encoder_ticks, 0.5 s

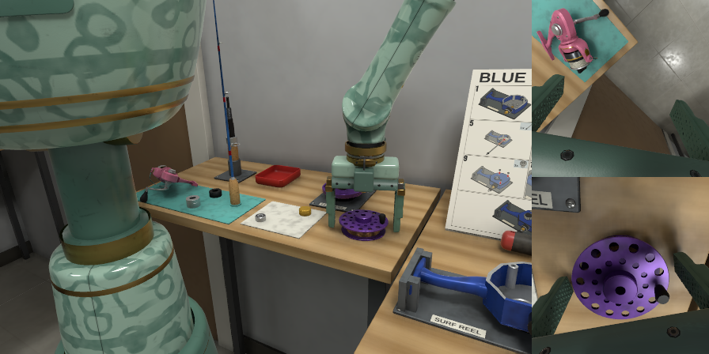R joints 20 65 -97 92 37 -33 -88, 130 -410 17, 0 1 -100, -28 -96 -1, 105. L joints 17 -4 -21 92 56 -140 76, 398 104 205, 0 0 -100, 0 100 0, 110. Torso joints 558. Base. Camera -516 -247 355, 94 1 -34, -1 -100 -7
2279,2792,944,3093,2475,1676,1043,105,2238,2002,1807,3100,2685,458,2912,110,558,0,0,2048

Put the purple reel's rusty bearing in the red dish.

2366,2902,954,3263,2602,1564,996,87,2239,2002,1807,3099,2684,459,2912,110,558,0,0,2048
